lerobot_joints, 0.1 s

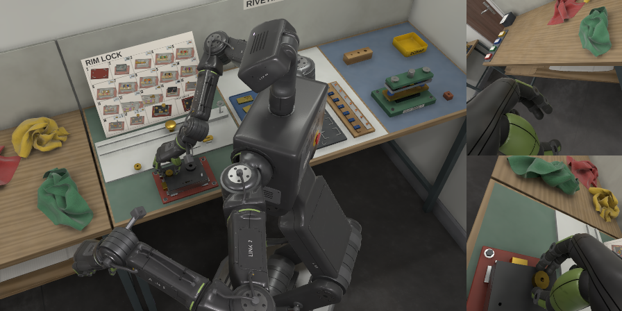R joints 82 21 -115 117 30 -67 95, 396 9 872, 0 0 -100, 93 38 0, 23, tips 15 32 124, 24 69 125, 6 70 125, -10 40 66, -21 39 60. L joints 86 119 -73 123 96 -63 6, 300 484 1101, 0 -1 -100, -100 0 0, 36, tips 15 -21 125, 24 -72 126, 6 -72 126, -10 -40 66, -22 -39 60. Torso joints 470. Base. Camera -233 861 2169, 27 -59 -76, -92 -39 -2
{"right_j1.pos": 82.2, "right_j2.pos": 21.0, "right_j3.pos": -115.0, "right_j4.pos": 116.8, "right_j5.pos": 30.0, "right_j6.pos": -66.6, "right_j7.pos": 94.6, "right_grip.pos": 24, "right_thumb_x.pos": 14.7, "right_thumb_y.pos": 32.0, "right_thumb_z.pos": 124.1, "right_index_x.pos": 23.6, "right_index_y.pos": 69.0, "right_index_z.pos": 125.2, "right_middle_x.pos": 6.0, "right_middle_y.pos": 70.1, "right_middle_z.pos": 124.9, "right_ring_x.pos": -9.9, "right_ring_y.pos": 40.2, "right_ring_z.pos": 65.8, "right_little_x.pos": -21.5, "right_little_y.pos": 38.9, "right_little_z.pos": 59.5, "left_j1.pos": 85.6, "left_j2.pos": 118.7, "left_j3.pos": -73.1, "left_j4.pos": 123.0, "left_j5.pos": 95.7, "left_j6.pos": -62.7, "left_j7.pos": 6.0, "left_grip.pos": 38, "left_thumb_x.pos": 15.5, "left_thumb_y.pos": -20.7, "left_thumb_z.pos": 124.8, "left_index_x.pos": 24.2, "left_index_y.pos": -72.0, "left_index_z.pos": 125.5, "left_middle_x.pos": 6.1, "left_middle_y.pos": -72.3, "left_middle_z.pos": 125.5, "left_ring_x.pos": -9.8, "left_ring_y.pos": -40.2, "left_ring_z.pos": 65.9, "left_little_x.pos": -21.5, "left_little_y.pos": -39.3, "left_little_z.pos": 59.6, "t1.pos": 469.9, "forward.pos": 0.0, "left.pos": 0.0, "turn_left.pos": 0.0}

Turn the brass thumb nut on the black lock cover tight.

{"right_j1.pos": 76.4, "right_j2.pos": 13.2, "right_j3.pos": -108.8, "right_j4.pos": 112.7, "right_j5.pos": 34.1, "right_j6.pos": -89.7, "right_j7.pos": 113.7, "right_grip.pos": 14, "right_thumb_x.pos": 15.7, "right_thumb_y.pos": 41.0, "right_thumb_z.pos": 121.1, "right_index_x.pos": 22.6, "right_index_y.pos": 64.0, "right_index_z.pos": 124.2, "right_middle_x.pos": 6.0, "right_middle_y.pos": 65.2, "right_middle_z.pos": 123.9, "right_ring_x.pos": -9.9, "right_ring_y.pos": 40.2, "right_ring_z.pos": 63.8, "right_little_x.pos": -21.5, "right_little_y.pos": 38.9, "right_little_z.pos": 57.5, "left_j1.pos": 85.6, "left_j2.pos": 118.7, "left_j3.pos": -73.1, "left_j4.pos": 123.0, "left_j5.pos": 95.7, "left_j6.pos": -62.6, "left_j7.pos": 5.9, "left_grip.pos": 38, "left_thumb_x.pos": 15.5, "left_thumb_y.pos": -20.7, "left_thumb_z.pos": 124.8, "left_index_x.pos": 24.2, "left_index_y.pos": -72.1, "left_index_z.pos": 125.6, "left_middle_x.pos": 6.1, "left_middle_y.pos": -72.1, "left_middle_z.pos": 125.5, "left_ring_x.pos": -9.8, "left_ring_y.pos": -40.3, "left_ring_z.pos": 65.4, "left_little_x.pos": -21.4, "left_little_y.pos": -39.3, "left_little_z.pos": 59.3, "t1.pos": 469.8, "forward.pos": 0.0, "left.pos": 0.0, "turn_left.pos": 0.0}
